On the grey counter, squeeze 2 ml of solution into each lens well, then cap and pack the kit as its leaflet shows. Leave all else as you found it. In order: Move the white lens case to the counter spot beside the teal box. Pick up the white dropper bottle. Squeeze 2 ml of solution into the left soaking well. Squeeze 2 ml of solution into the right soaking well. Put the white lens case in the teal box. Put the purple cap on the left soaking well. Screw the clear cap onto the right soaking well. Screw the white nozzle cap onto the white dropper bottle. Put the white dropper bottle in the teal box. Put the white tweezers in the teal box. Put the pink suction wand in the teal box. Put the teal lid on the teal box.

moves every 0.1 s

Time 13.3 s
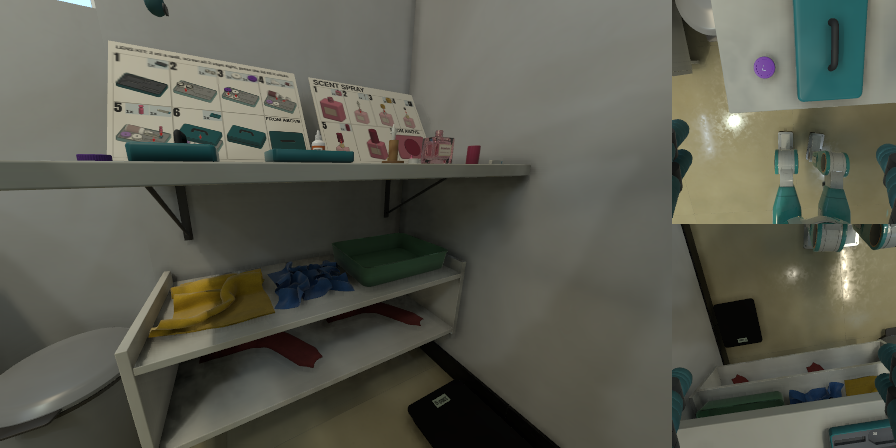C514 R544454309500600501405500469126t500425646i512574647m488574647e608432300 L435459312500600500595500532126t500575645i512426647m488426647e388435267 E482514

hold
R500498500 L500498500
R500495499e501494498 L500494500e501493498
R500490499e501488496 L500489499e501487497
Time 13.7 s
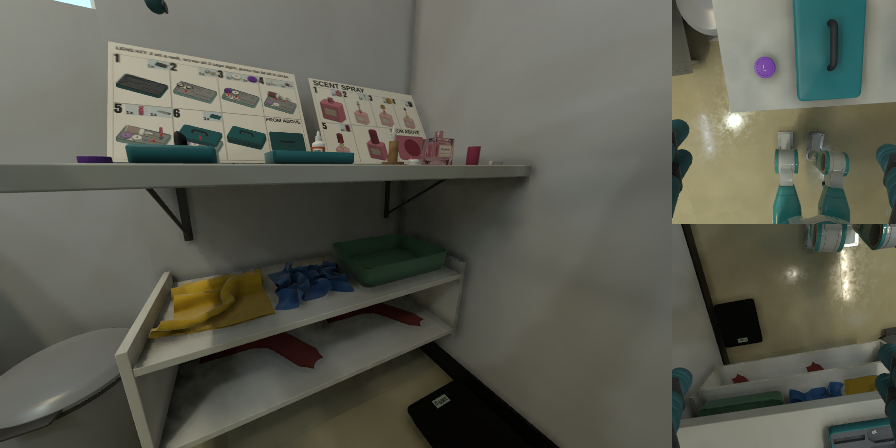C514 R544451310500600501405500469126t500425646i512574647m488574647e608430301 L435456313500600500595500533126t500575645i512426647m488426647e388433267 E482514

R500484499e501482496 L500484499e501483496
R500479500e500479496 L500480499e502480497
R500476500501500500500e499478497 L501475500501500500500e504478498
R500476500e499479498 L500475500e504478498
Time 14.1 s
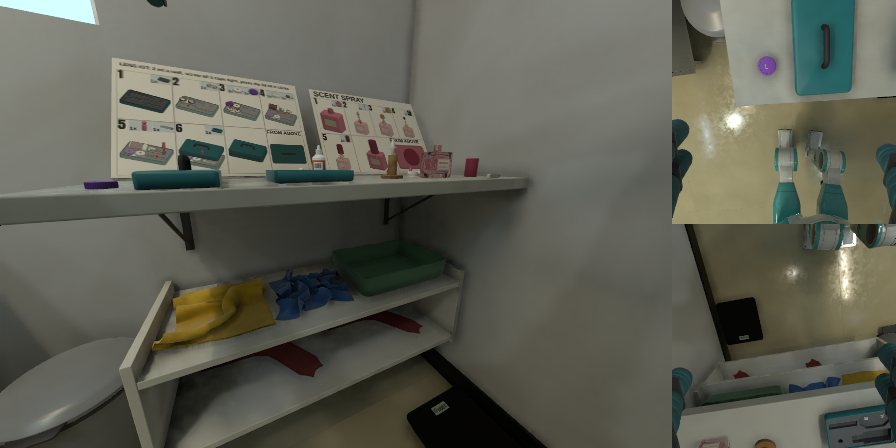C514 R547450312500600501405500468126t500425646i512574647m488574647e610430301 L437455315500600501594499533126t500575645i512426647m488426647e392433267 E482514

R500477500e499479498 L500476500e504478498
R500478500e499480498 L500479500e503479498
R500481500e500481498 L500482500e502480498
R500479500e500479498 L500479500e503478498
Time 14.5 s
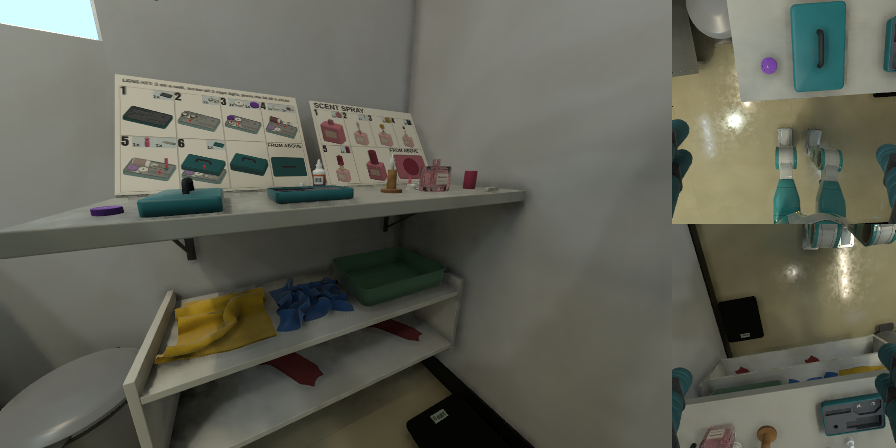C515 R542447307500600501404500471126t500425646i512574647m488574647e605428294 L433452313500600501595499531126t500575645i512426647m488426647e388430265 E482514

R500477500e500477497 L500477500e503477498
R500477500e500477497 L500477500e503477497
R500479500e500479497 L500479500e503478497
R500481500e500481498 L500480500e503480498
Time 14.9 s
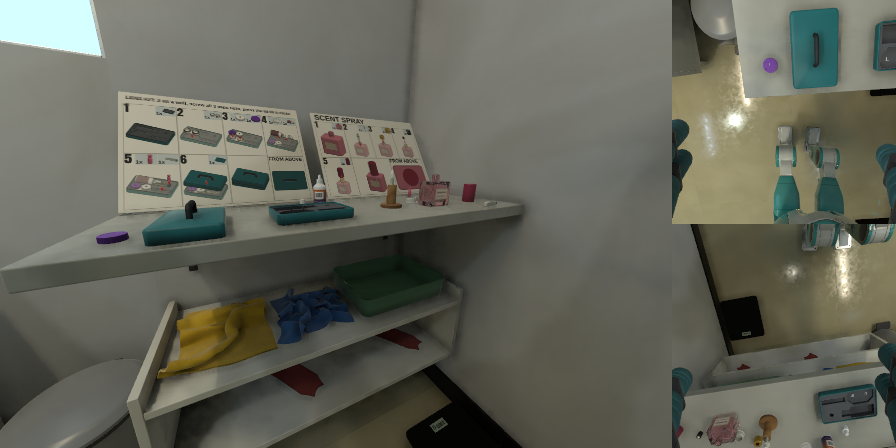C514 R544449308500600501405500470126t500425646i512574647m488574647e607429294 L434453312500600501595499531126t500575645i512426647m488426647e391431263 E482514

R500481500e500481498 L500480500e502480498
R500479500e500480498 L501479500e503479498
R500479499e500480497 L501480500e503479497
R500481499e500481498 L500481499e502481497
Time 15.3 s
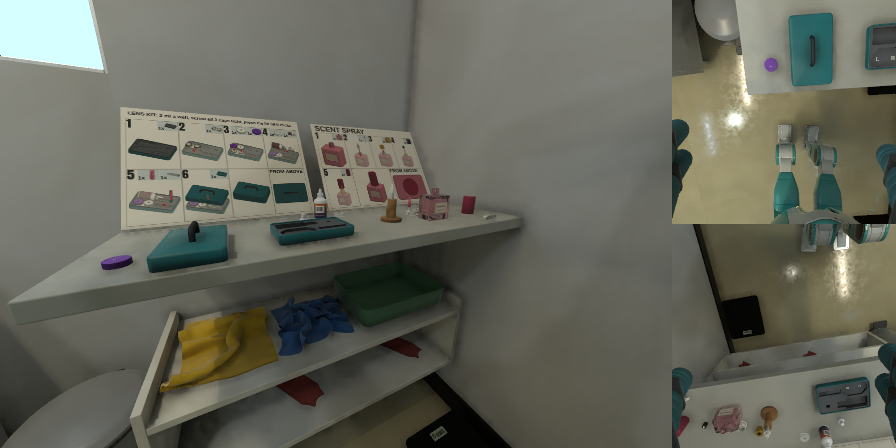C515 R547451308499600501405500468126t500425646i512574647m488574647e610432295 L438456310500600501594499533126t500575645i512426647m488426647e396434260 E482514

R500481500e500481498 L500480499501500501500e502481497
R500480500501500500500e500481498 L500479500e503480497
R501480500e501481498 L500480500e503480497
R501479500e501479497 L500479500e504479497
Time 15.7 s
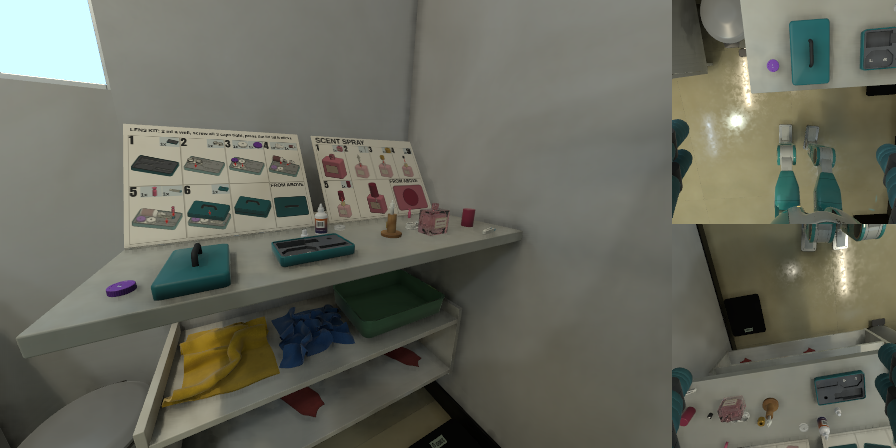C514 R545448306499600502405500469126t500425646i512574647m488574647e607429292 L435453310500600502595500532126t500575645i512426647m488426647e394431258 E482514

R500480500e501478496 L500480500e504479496
R499481500e500480497 L500481500e504480496
R499482500e500481498 L500482501e505480496
R500486501499500500500e501481496 L500486501499500499500e505481494
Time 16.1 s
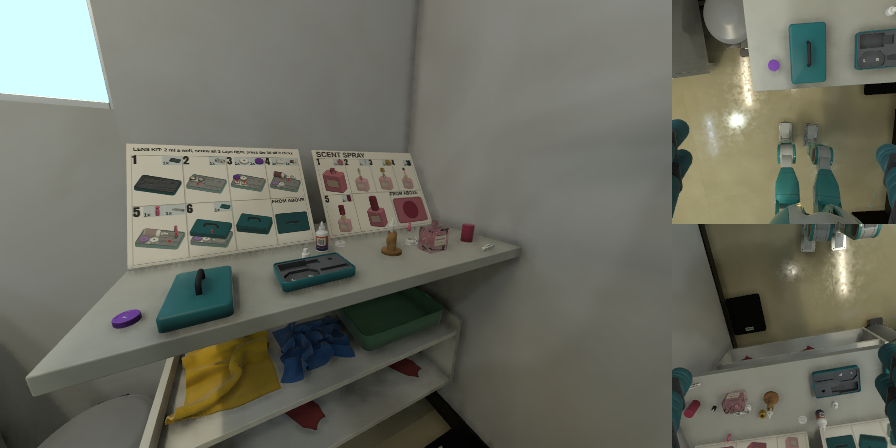C515 R549449301499600502405500467126t500425646i512574647m488574647e612430287 L440454303500600501594500534126t500575645i512426647m488426647e402432249 E482514

R500491502e502484495 L500492501e504486495
R499497502499500500500 L499500502499500500500e502495498
R499501502 L499503502
L499502501
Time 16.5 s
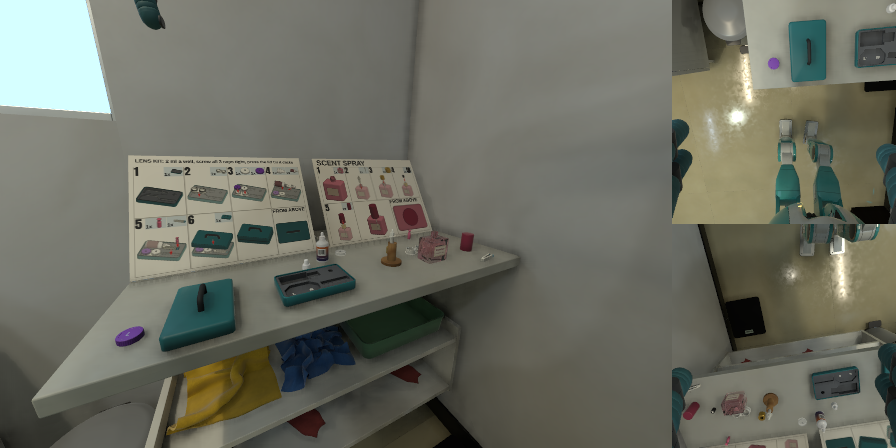C515 R547460306500600500405500469126t500425646i512574647m488574647e610437289 L438465309500600499595500532126t500575645i512426647m488426647e400440254 E482514

hold
hold
hold
E503507
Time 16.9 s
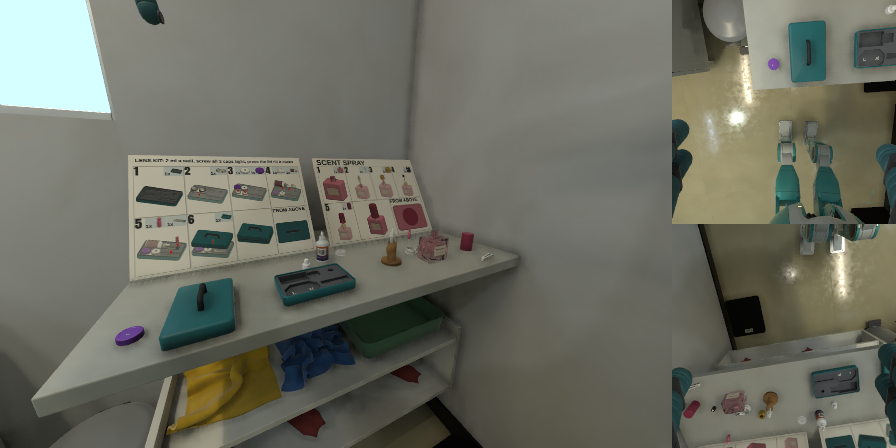C515 R547459305500600501405500469126t500425646i512574647m488574647e610436289 L438464309500600500595500532126t500575645i512426647m488426647e400439254 E482514

E509526
E515544
E517548
E512534
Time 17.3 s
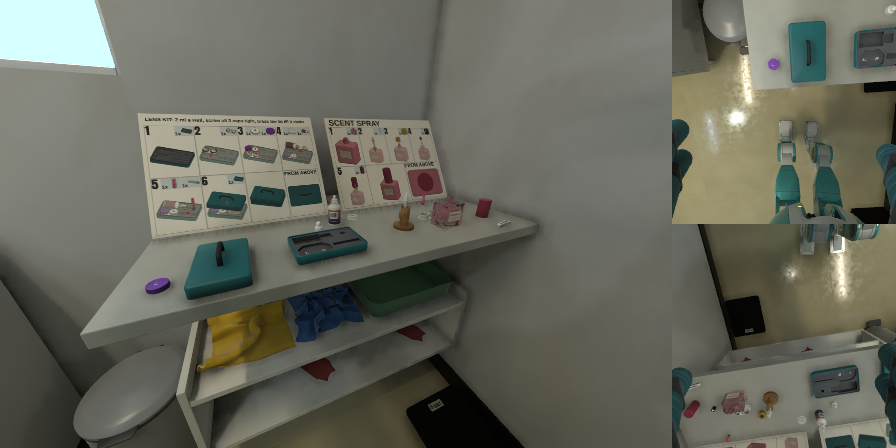C522 R550455302500600501404500472126t500425646i512574647m488574647e613432283 L441460309500600500596500529126t500575645i512426647m488426647e402435256 E485524

hold
hold
hold
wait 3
B501500500
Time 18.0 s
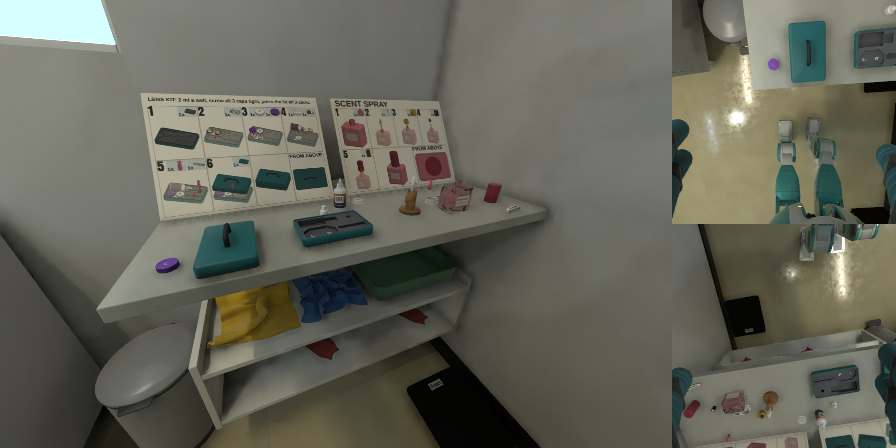C526 R552453301500600501403500475126t500425646i512574647m488574647e614431280 L443459311500600500596500527126t500575645i512426647m488426647e403433258 E486526

B509498503
R500500500 B521496506
B534493510
B545491514
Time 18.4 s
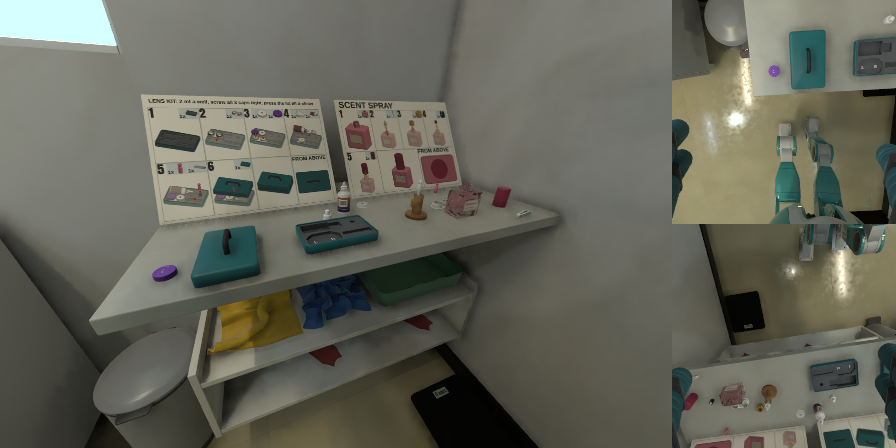C526 R552453305499600501403500476126t500425646i512574647m488574647e614431285 L443458316500600501597500525126t500575645i512426647m488426647e402433265 E486526

B554489517
B559489518
B563488519
B562488519
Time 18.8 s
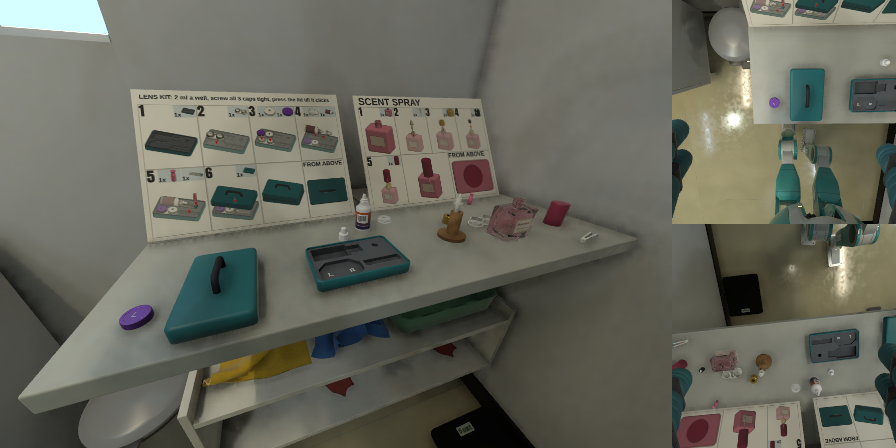C525 R549451306500600501403500475126t500425646i512574647m488574647e611429286 L441456317500600500597500526126t500575645i512426647m488426647e399431265 E486526

B559488518
B554490516
B546491514
B535493511
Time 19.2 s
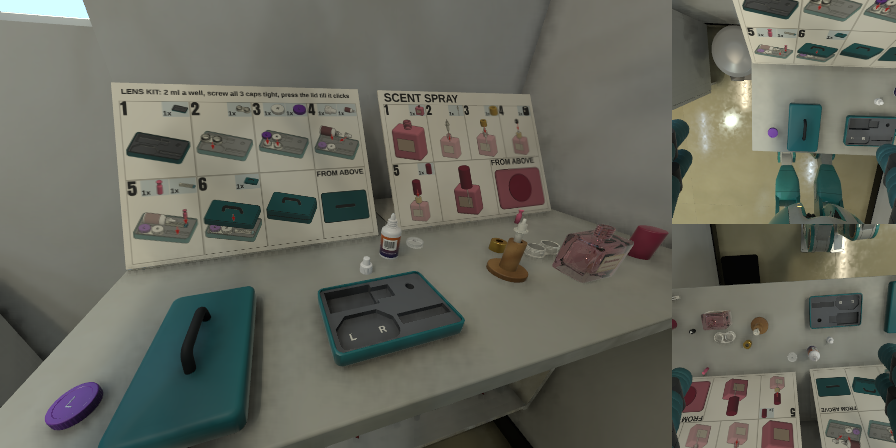C525 R550452304500600501403500477126t500425646i512574647m488574647e612429282 L441457316500600500597500525126t500575645i512426647m488426647e400432264 E486526

B522496507
B509498503
hold
hold
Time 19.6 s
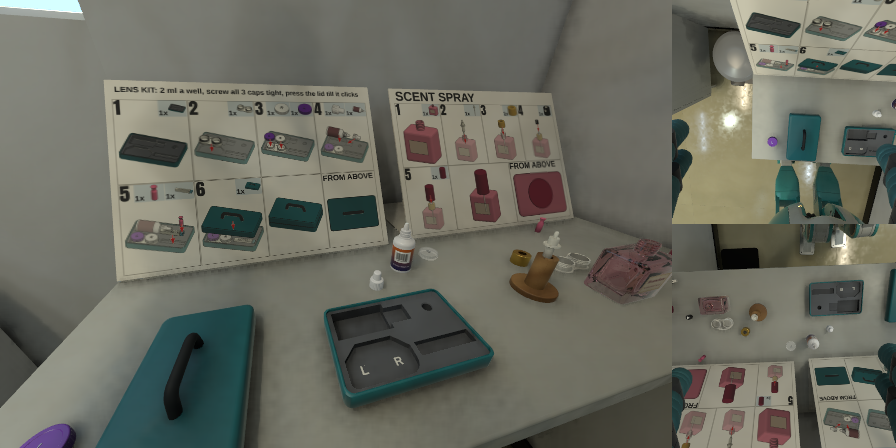C526 R553452300500600501403500477126t500425646i512574647m488574647e615430278 L445458313500600500597500524126t500575645i512426647m488426647e403432261 E486526

hold
hold
hold
hold
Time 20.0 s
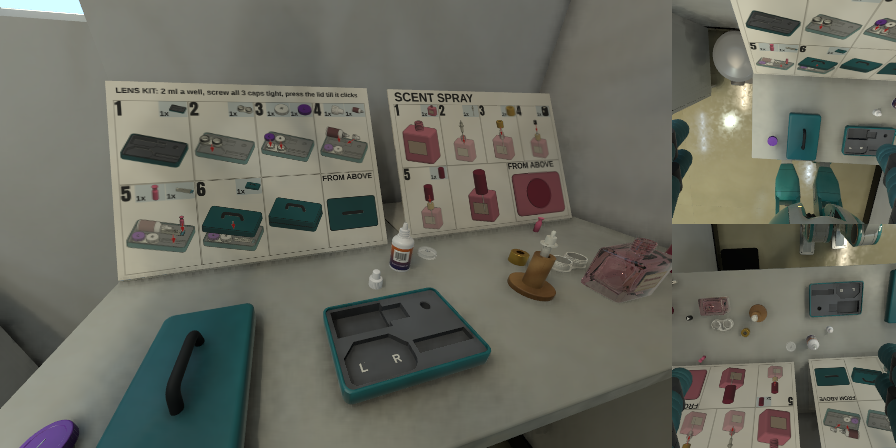C526 R553453301500600501403500477126t500425646i512574647m488574647e615430279 L444458313500600500597500524126t500575645i512426647m488426647e403433262 E486526

hold
hold
hold
R504509503500510500500t500503500i500497500m500497500
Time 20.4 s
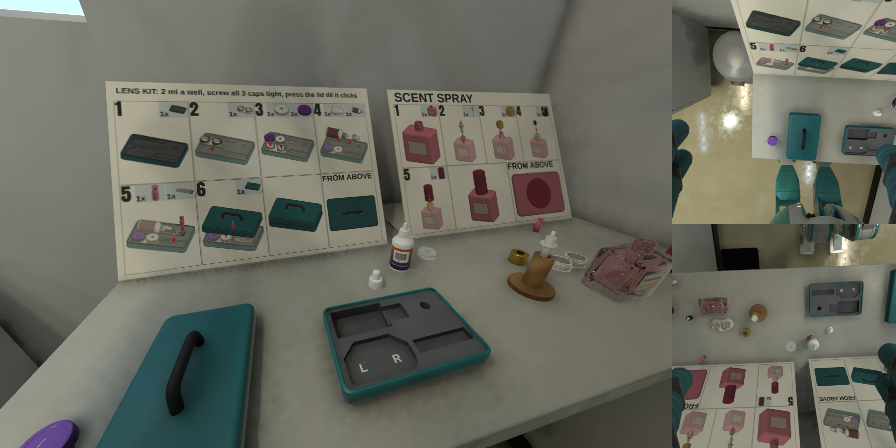C526 R553453301500600501403500477126t500425646i512574647m488574647e615430279 L444458313500600500597500524126t500575645i512426647m488426647e403433262 E486526

R510518505500521500500t500512500i500489500m500489500
R516528508500531500500i500488500m500488500
R519534510500538500500t500510499i500489499m500489499
R520538511500543500500t500507499i500490499m500490499
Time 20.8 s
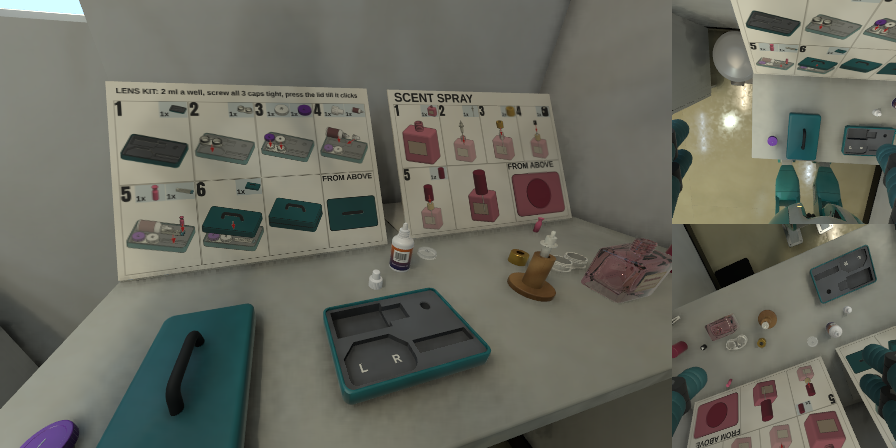C526 R559463304500600501402500519107t500437646i512561647m488561647e621434274 L445458313500600500597500524126t500575645i512426647m488426647e403433262 E486526

R520539511500544500500t500506500i500489500m500489500
R520538511500543500500t500506500i500488500m500488500
R521539511500544500500t500506500i500488500m500488500
R521539511500544500500t500507500i500495500m500495500
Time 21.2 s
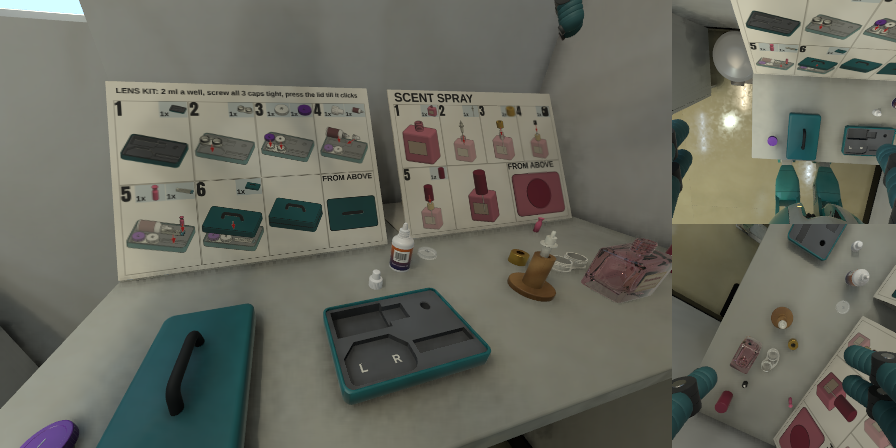C526 R568480309500600500434500575086t500444646i512548647m488548647e627439268 L444458313500600500597500524126t500575645i512426647m488426647e403433262 E486526

R521538511500544500500t500508500i500495500m500495500
R521538511500544500500t500509500
R520538511500544500500t500499500i500497500m500497500
R520539511501544500500t500507500i500490499m500490499
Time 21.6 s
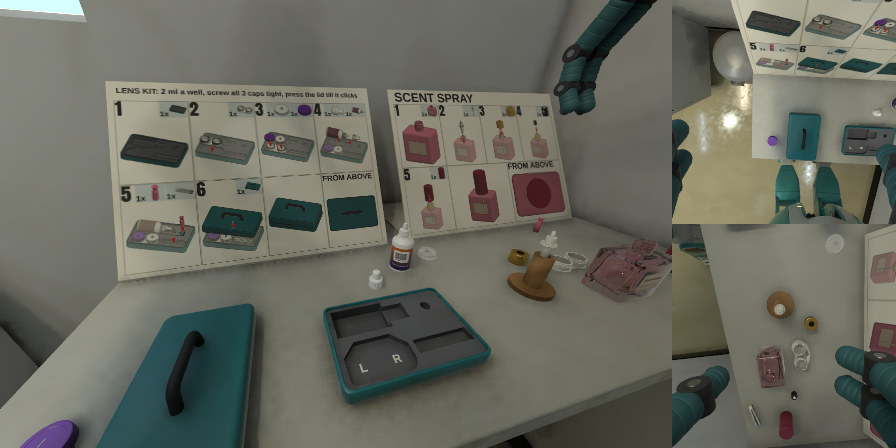C526 R576497314500600499494501600074t500452646i512544647m488544647e631442263 L444458313500600500597500524126t500575645i512426647m488426647e403433262 E486526

R520538511501543499500t500503500i500499500m500499500
R521538511500543500500
R521539511500544500500t500501500
R521539511501544500500
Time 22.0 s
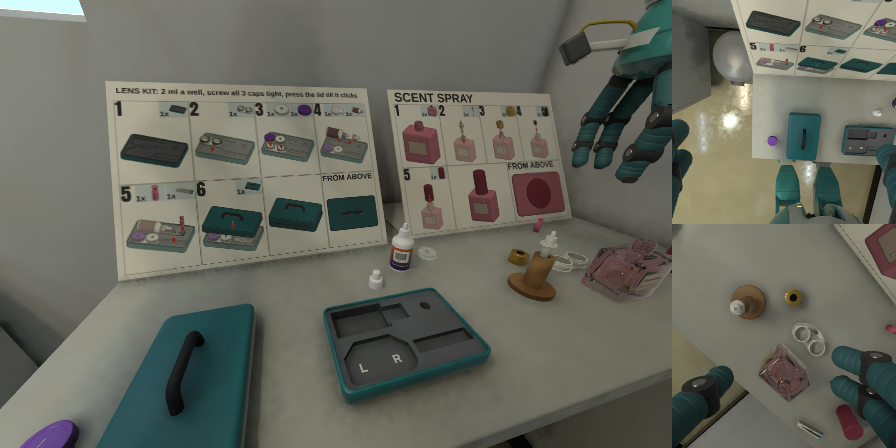C526 R585513319500600499555501584069t500455646i512542646m488542646e632444262 L444458313500600500597500524126t500575645i512426647m488426647e403433262 E486526

R520539511501544499500
R519538511501543500500i500501500m500501500
R517537509500538500500e498504506
R512533506500526500500
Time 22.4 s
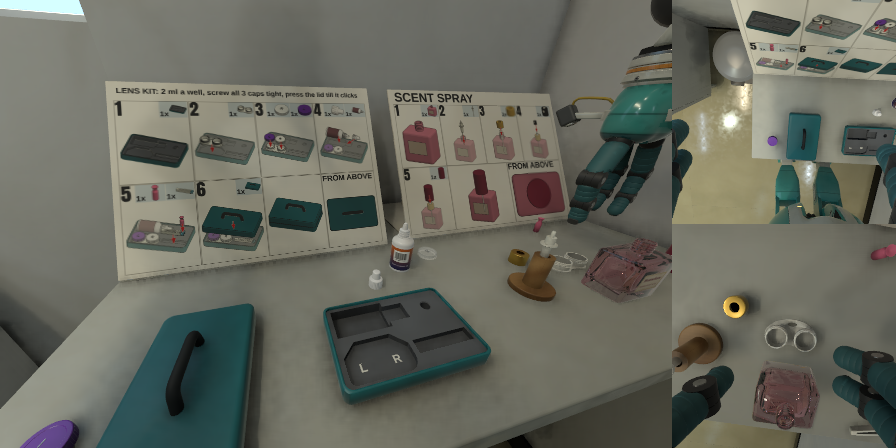C526 R593530323500600499593501536070t500456646i512543647m488543647e632447264 L445458313500600500597500524126t500575645i512426647m488426647e403433262 E486526

R505524503501512499500
R502514500
hold
R500500500
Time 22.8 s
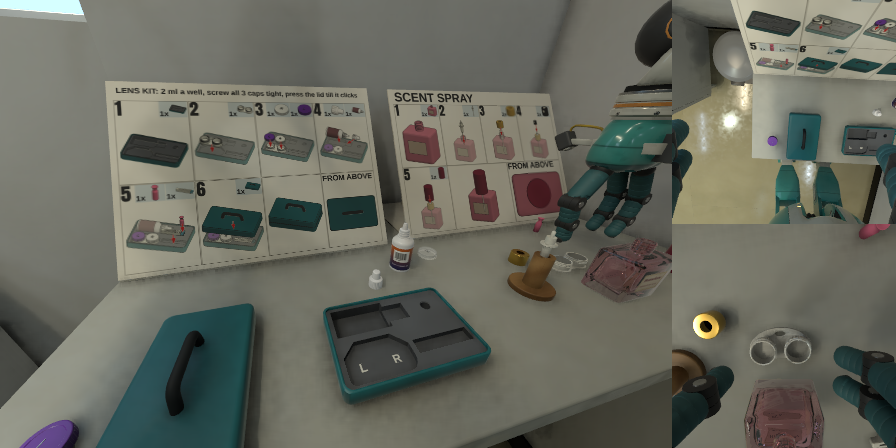C526 R595537324500600500597500526070t500456646i512543646m488543646e631448266 L444458313500600500597500524126t500575645i512426647m488426647e403433262 E486526

hold
hold
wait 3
R498507500500501501500
R496514500
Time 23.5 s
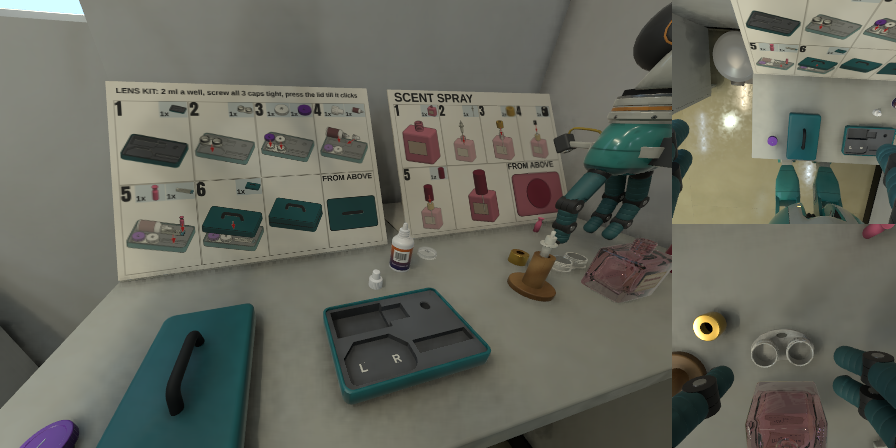C526 R594539324500600500597500525070t500456646i512543646m488543646e631448267 L444458313500600500597500524126t500575645i512426647m488426647e403433262 E486526

R497518500
R499518500
R500517500
R500515499
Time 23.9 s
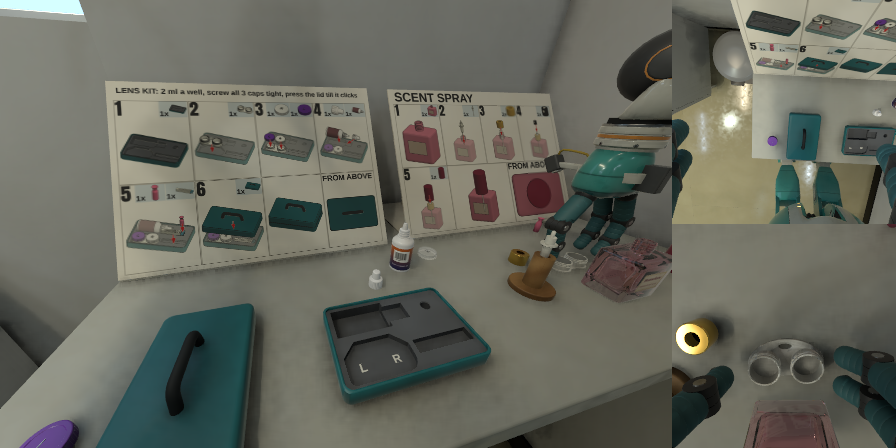C526 R594545324500600500597501525070t500456646i512543646m488543646e630451270 L444458313500600500597500524126t500575645i512426647m488426647e403433262 E486526

R500509500
hold
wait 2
R500501500
R500502500
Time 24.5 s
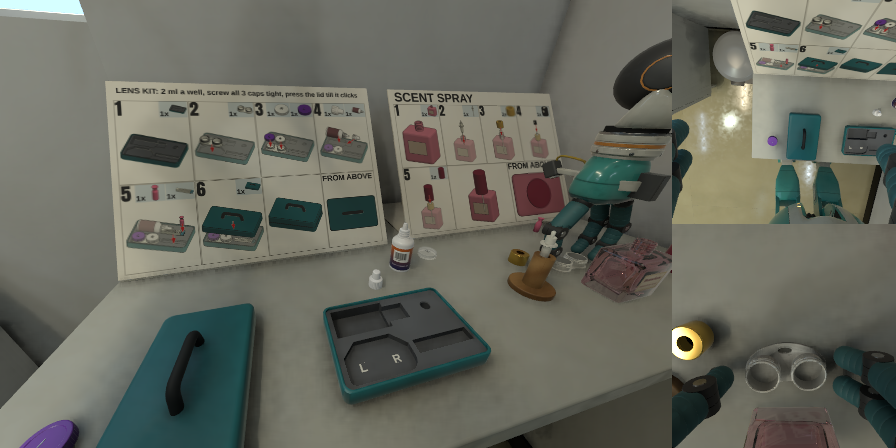C526 R594548324499600500597501525070t500456646i512543646m488543646e629452270 L444458313500600500597500524126t500575645i512426647m488426647e403433262 E486526

R500503500
R500503500
R500503500
R500503500
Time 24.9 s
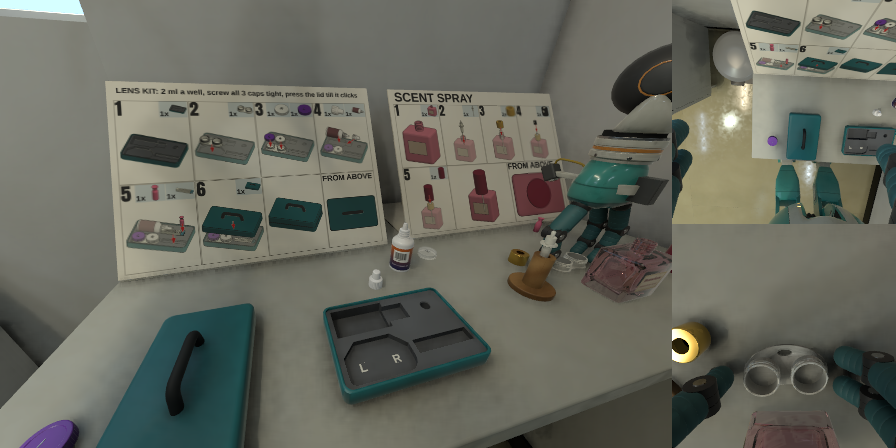C526 R594549324499600500597501525070t500456646i512543646m488543646e629452271 L444458313500600500597500524126t500575645i512426647m488426647e403433262 E486526

R500503500
R500503500
R500500500
hold
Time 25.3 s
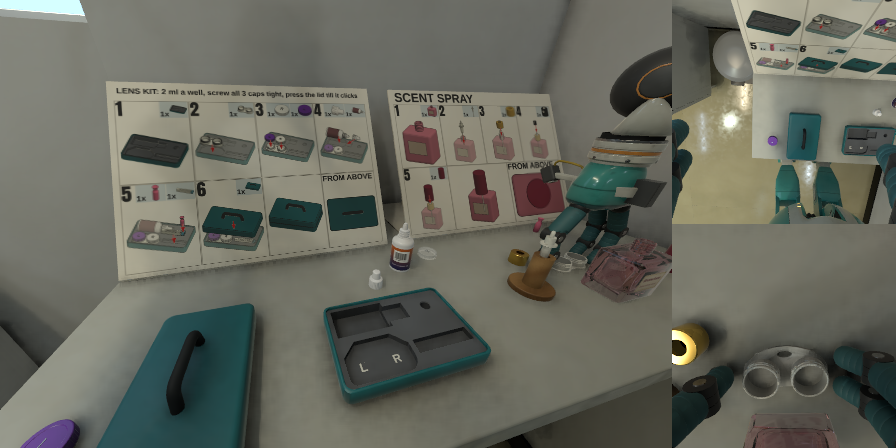C526 R594550324500600500597500525070t500456646i512543646m488543646e629452271 L444458313500600500597500524126t500575645i512426647m488426647e403433262 E486526

hold
hold
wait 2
R499499499
R499499499500500499500
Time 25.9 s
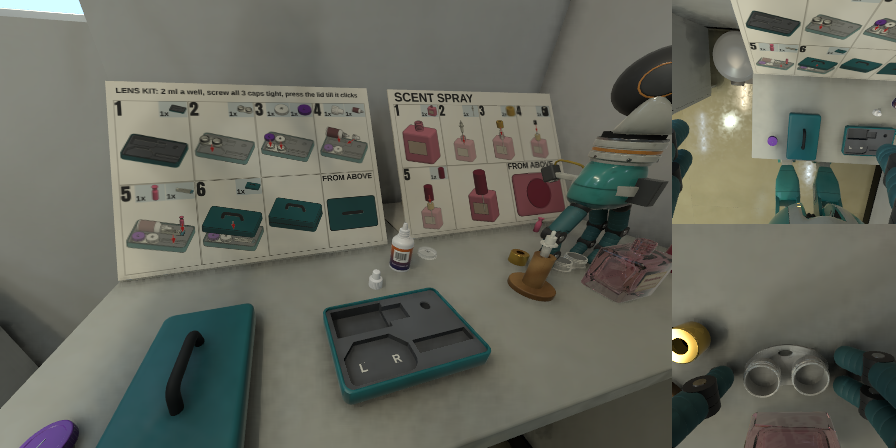C526 R594549324500600500597500525070t500456646i512543646m488543646e629452271 L445458313500600500597500524126t500575645i512426647m488426647e403433262 E486526

R500499499
hold
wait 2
Rt500505500i500495500m500495500
hold
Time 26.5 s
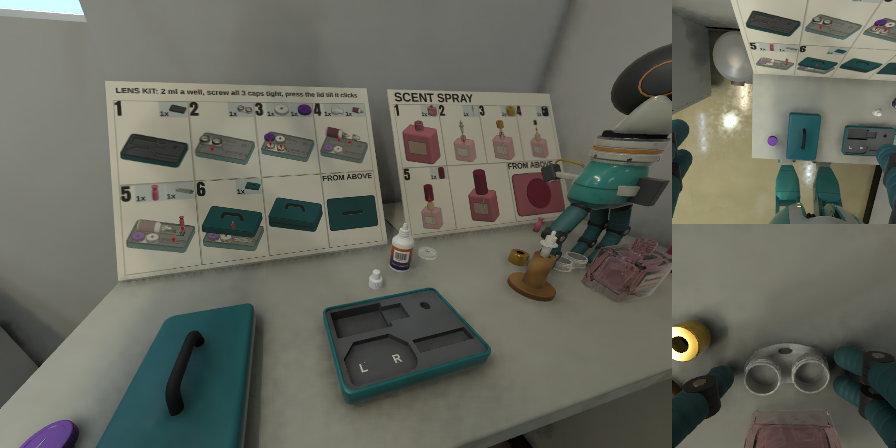C526 R594549324500600500597500525069t500456646i512542646m488542646e629452271 L444458313500600500597500524126t500575645i512426647m488426647e403433262 E486526

Rt500505500i500495500m500495500
Rt500505500i500495500m500495500
Rt500505500i500495500m500495500
Rt500505500i500495500m500495500
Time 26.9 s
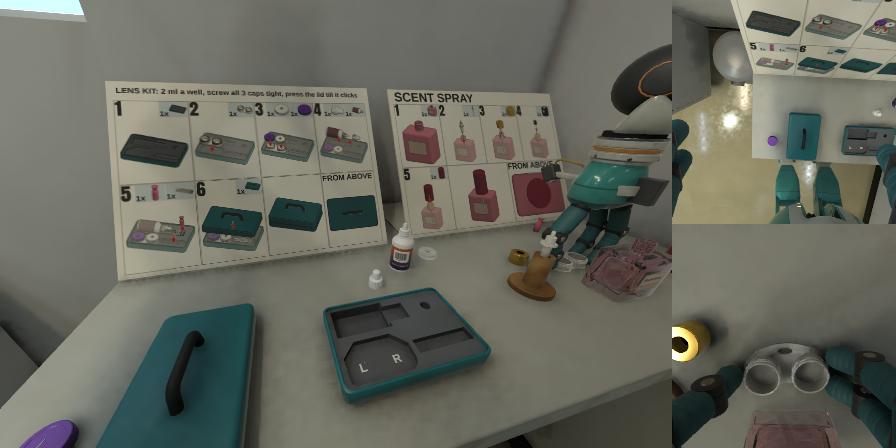C526 R594549324500600500597500525057t500463646i512536647m488536647e629452271 L444458313500600500597500524126t500575645i512426647m488426647e403433262 E486526

Rt500505500i500495500m500495500
Rt500501500i500495500m500499500
Ri500499500
Rt500504499i500498500m500497500
Rt500509498i500496499m500494499
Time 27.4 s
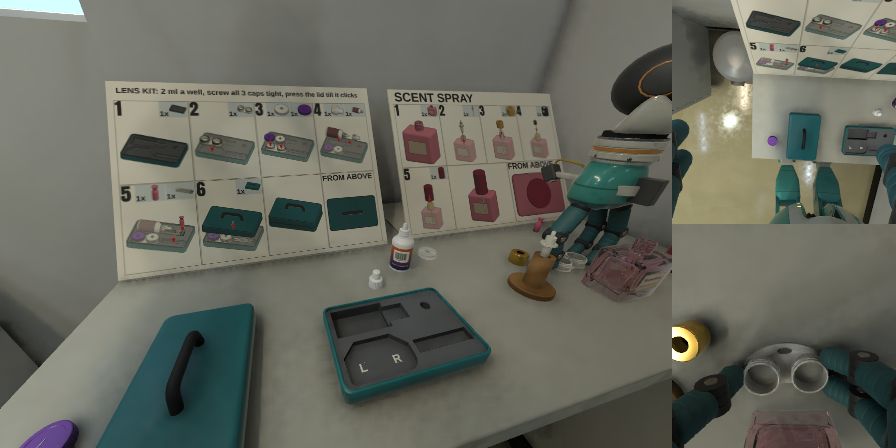C526 R594549324500600500597500525052t500464646i512533647m488534647e629452271 L444458313500600500597500524126t500575645i512426647m488426647e403433262 E486526

Rt500511498i500494499m500493499
Rm500493499
R500494500i500493499m500492499
R500482500
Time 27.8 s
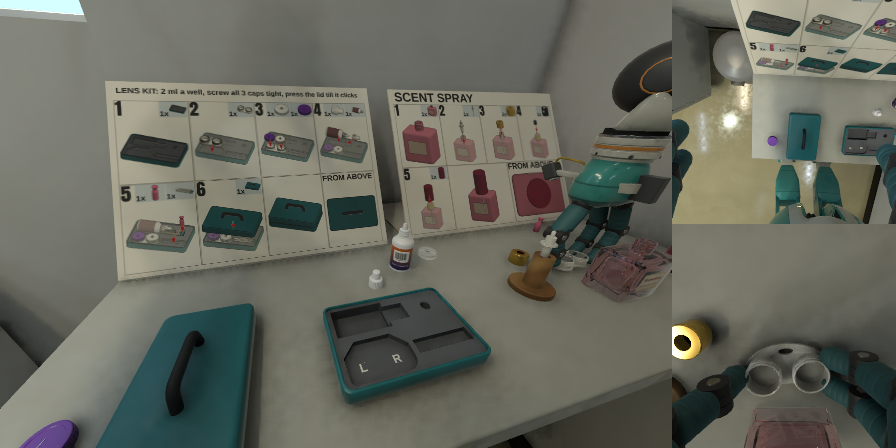C526 R594548324500600500597500525050t500466645i512533647m488534647e629452271 L444458313500600500597500524126t500575645i512426647m488426647e403433262 E486526

R499468501
R498457501
R490454500
R477459499499499500500
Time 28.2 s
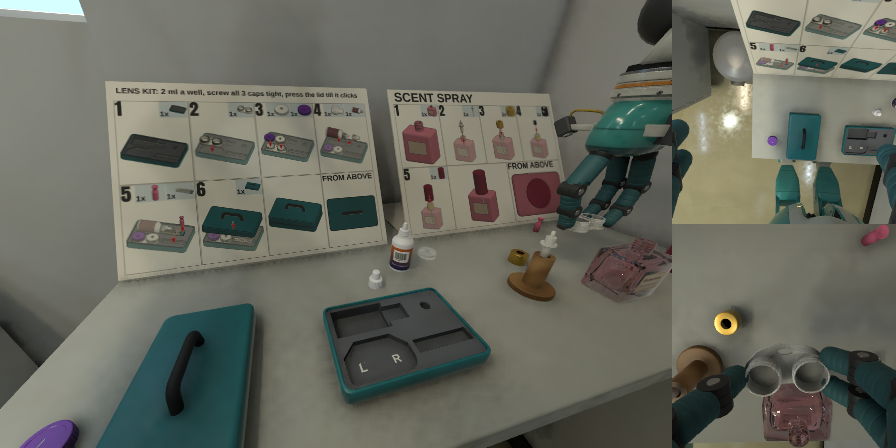C526 R591530324500600500597500525050t500466645i512533647m488534647e631447266 L445458313500600500597500524126t500575645i512426647m488426647e403433262 E486526

R463470498499497500500
R453485497500497500500
R448496497500497500500
R447500497499497500500e480503533
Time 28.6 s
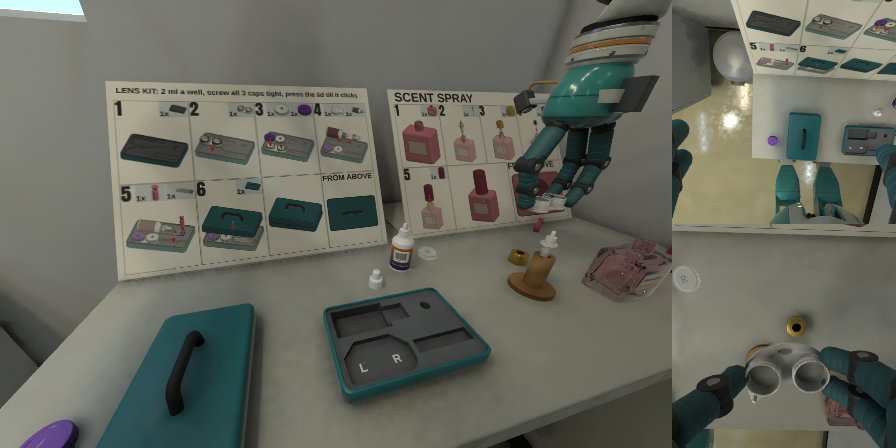C526 R571524322500600500595500530050t500466645i512533647m488534647e627448273 L444458313500600500597500524126t500575645i512426647m488426647e403433262 E486526

R446500496499497500500e476504533
R446500496500497500500e472504533
R446501496500496500500e469505533
R447499498e466503531
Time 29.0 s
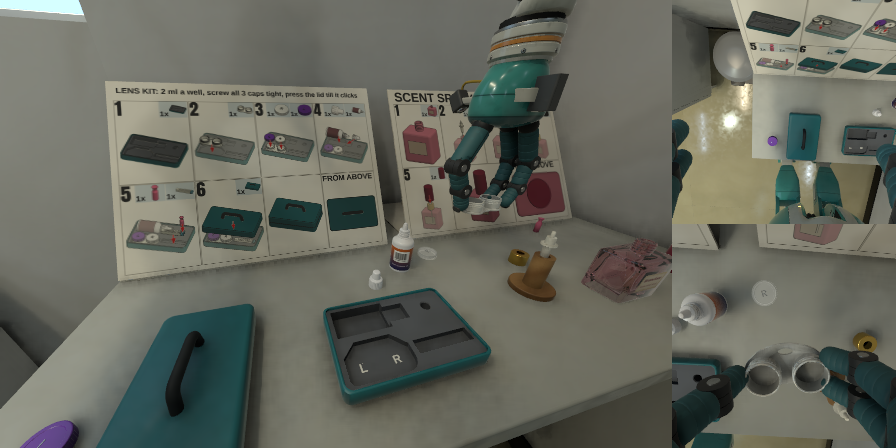C526 R548524321501600500594499534050t500466645i512533647m488534647e615449288 L445458313500600500597500524126t500575645i512426647m488426647e403432262 E486526

R447501497500497501500
R447500497500496501500
R446500496500496500500
R446500496500497500500
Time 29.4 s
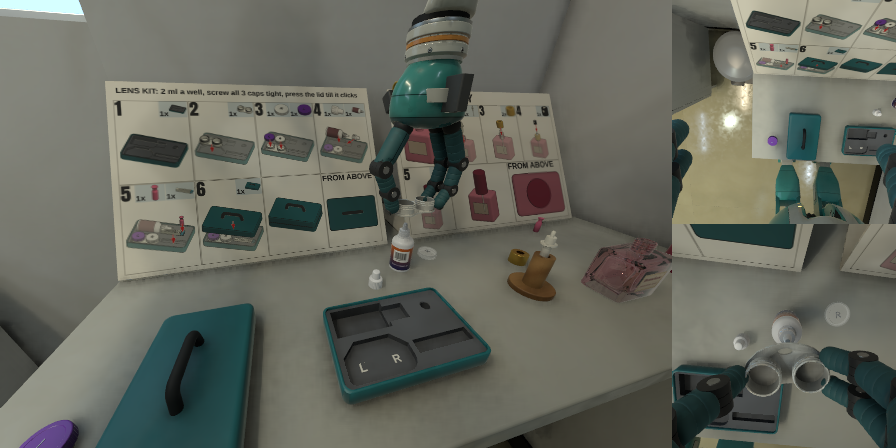C526 R525524320501600499592499539050t500466645i512533647m488534647e598452301 L444458313500600500597500524126t500575645i512426647m488426647e403433262 E486526

R447501497501497500500e453502520
R446502497501497501500e450503517
R450510497500497501500e453508513
R456522497500497501500
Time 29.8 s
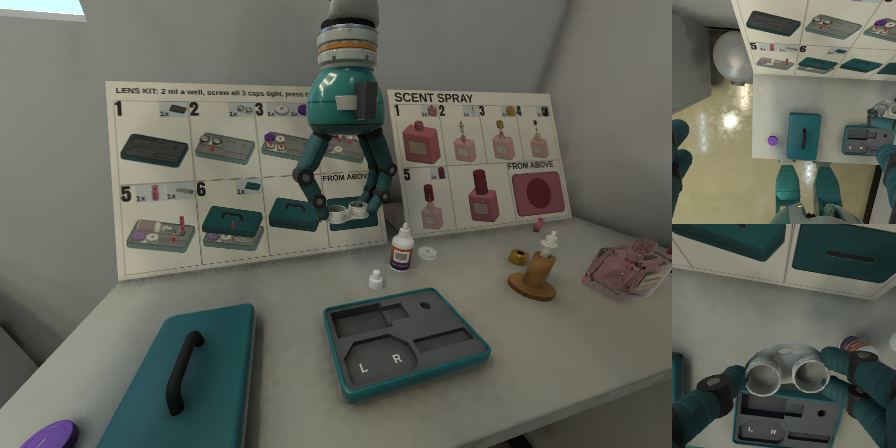C526 R502527319500600500590500543050t500466645i512533647m488534647e577454308 L445458313500600500597500524126t500575645i512426647m488426647e403432262 E486526

R468535497
R483543498500499500500
R494542500
R499533500
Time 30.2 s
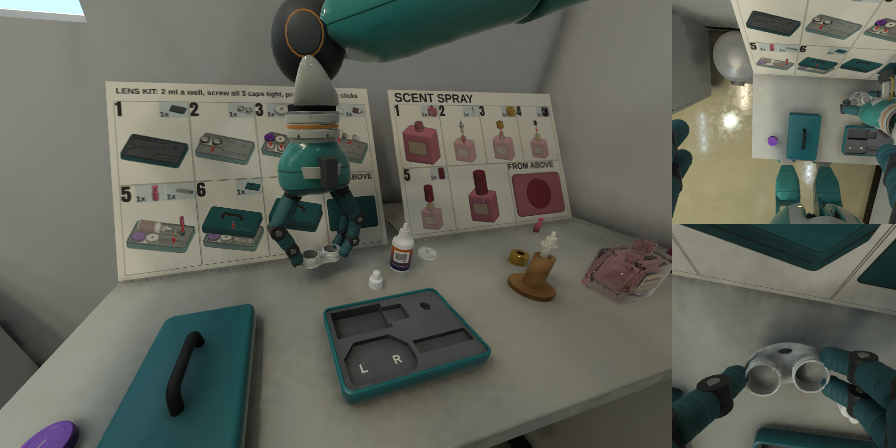C526 R496544318501600499590500544050t500466645i512533647m488534647e567465310 L445458313500600500597500524126t500575645i512426647m488426647e403433262 E486526

R500520499
R500509500
hold
hold
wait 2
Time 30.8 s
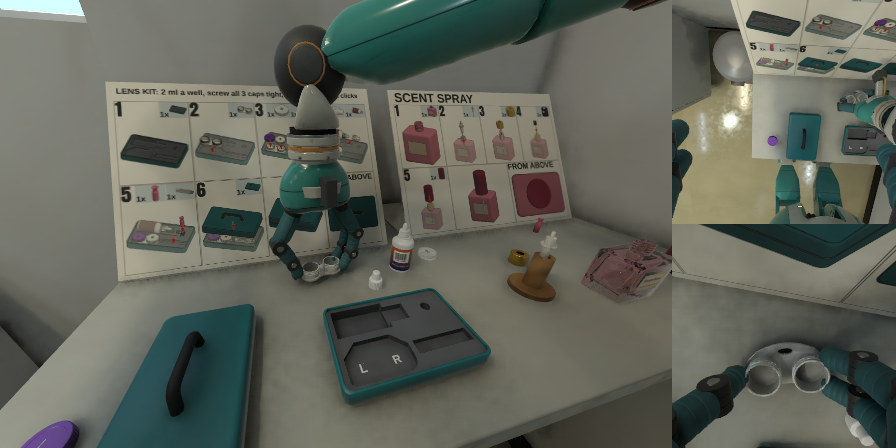C526 R496548318500600500590500544050t500466645i512533647m488534647e566468310 L444458313500600500597500524126t500575645i512426647m488426647e403433262 E486526

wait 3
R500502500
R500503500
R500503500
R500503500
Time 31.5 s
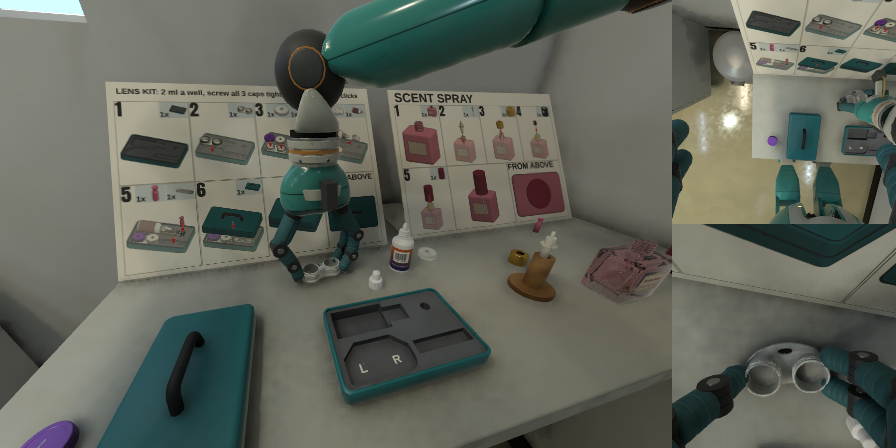C526 R496548318500600500590500544050t500466645i512533647m488534647e566468310 L444458313500600500597500524126t500575645i512426647m488426647e403433262 E486526

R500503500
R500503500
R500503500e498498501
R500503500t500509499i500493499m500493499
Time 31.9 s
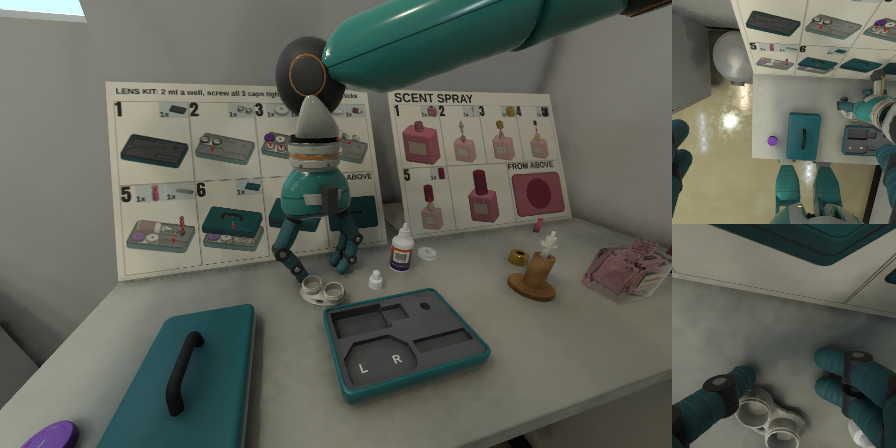C526 R496550318500600500590500544038t500473644i512528646m488528646e566469310 L445458313500600500597500524126t500575645i512426647m488426647e403433262 E486526

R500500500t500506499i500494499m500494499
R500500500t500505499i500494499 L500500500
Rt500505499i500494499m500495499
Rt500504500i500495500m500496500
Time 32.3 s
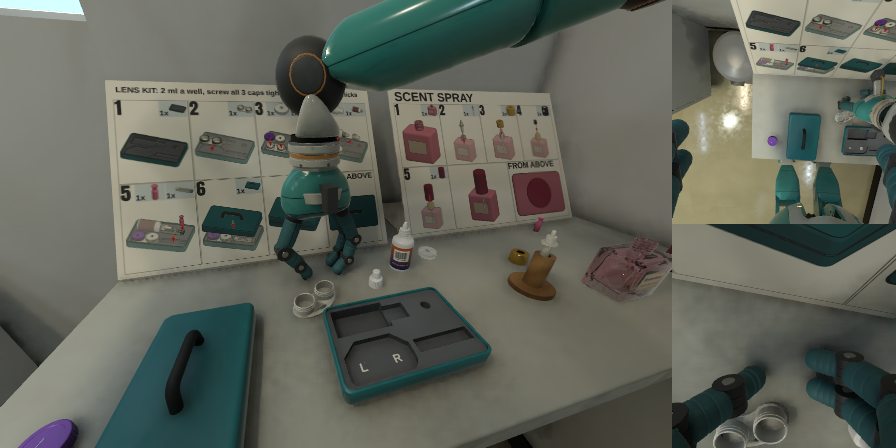C526 R496549318500600500590500544027t500479643i512523645m488523645e566468311 L445458313500600500597500524126t500575645i512426647m488426647e402433262 E486526

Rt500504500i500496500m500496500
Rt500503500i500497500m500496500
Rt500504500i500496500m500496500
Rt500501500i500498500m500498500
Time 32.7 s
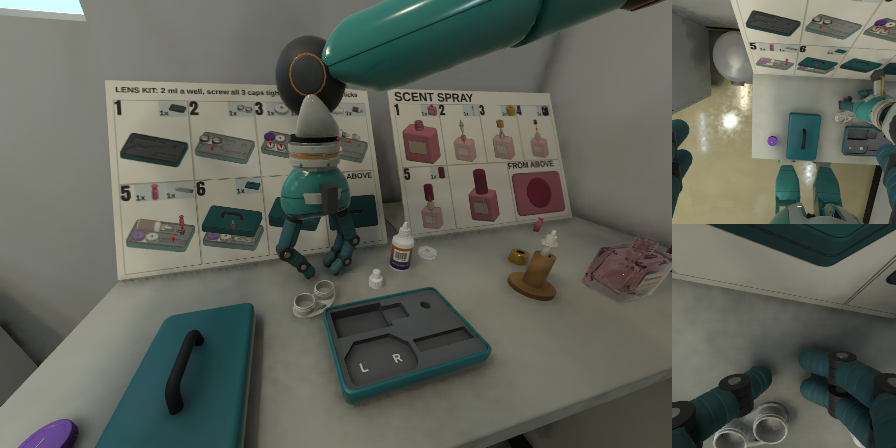C526 R496549318500600500590500544017t500483643i512518645m488518645e566468311 L444458313500600500597500524126t500575645i512426647m488426647e402433262 E486526

Rt500491502i500508502m500508502
Rt500478503i500521502m500520502
Rt500473502i500525501m500524501
Ri500523500m500522500
